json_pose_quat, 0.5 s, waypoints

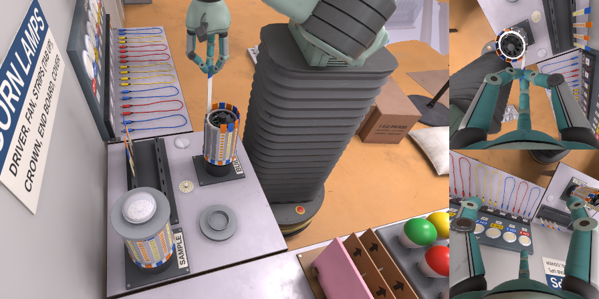R 522 -22 1239, 0 0 -100, 0 100 0, 142, tips 0 -82 147, 71 41 147, -71 41 147. L 415 267 1111, -3 4 -100, 94 33 -2, 0, tips 0 7 145, 8 -5 146, -6 -2 145. Base. Camera 450 822 1449, -11 -66 -75, -99 9 7
{"right": {"position": [0.522, -0.022, 1.239], "rotation": [0.001, 0.000, -1.000, 0.001], "gripper": 0.142, "thumb": [0.000, -0.082, 0.147], "index": [0.071, 0.041, 0.147], "middle": [-0.071, 0.041, 0.147]}, "left": {"position": [0.415, 0.267, 1.111], "rotation": [0.024, -0.580, -0.814, -0.006], "gripper": 0.000, "thumb": [0.000, 0.007, 0.145], "index": [0.008, -0.005, 0.146], "middle": [-0.006, -0.002, 0.145]}, "base": [0.000, 0.000, 0.000]}

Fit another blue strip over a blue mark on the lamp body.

{"right": {"rotation": [0.001, 0.000, -1.000, 0.000]}, "left": {"position": [0.414, 0.267, 1.025], "rotation": [0.028, -0.582, -0.813, -0.004], "gripper": 0.002, "thumb": [0.000, -0.004, 0.138], "index": [-0.010, 0.006, 0.134], "middle": [0.010, 0.006, 0.134]}}
